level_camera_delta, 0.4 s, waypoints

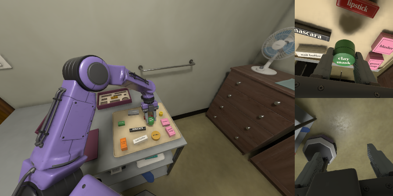R 605 293 127, 0 100 0, 92 0 -40, 94. L 23 514 394, 11 93 -36, 96 0 28, 42. Base. Camera 597, 0 65 76, 100 0 0

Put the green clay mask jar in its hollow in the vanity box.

R499500500 L350473505500507500495 B500500500
